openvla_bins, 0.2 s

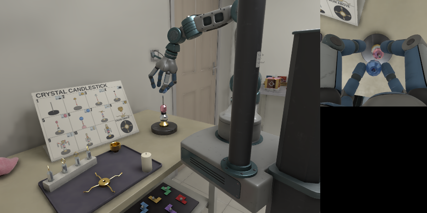R 0 -101 984, -29 84 46, 94 16 31, 46, tips 0 -31 157, 30 0 156, 0 34 157, -34 0 157. Base. Camera 421, -4 -96 -28

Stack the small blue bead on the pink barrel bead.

126 126 135 128 128 128 50 128 128 128 128 128 128 128 128 128 128 128 128 128 128 128
